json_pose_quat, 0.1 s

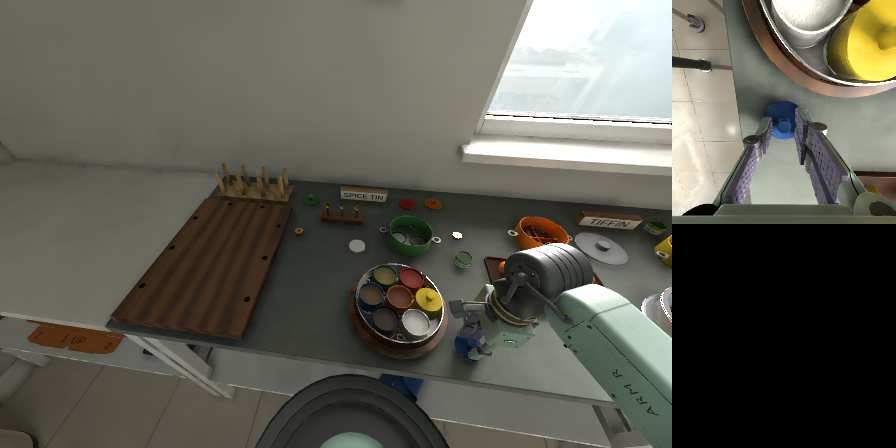R 465 -235 28, 0 0 -100, 100 1 0, 28. Base. Camera 237 12 552, 70 10 -70, 14 -99 0
{"arm": {"position": [0.465, -0.235, 0.028], "rotation": [0.001, 0.704, 0.710, -0.001], "gripper": 0.028}, "base": [0.000, 0.000, 0.000]}

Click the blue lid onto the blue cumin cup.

{"arm": {"gripper": 0.000}}
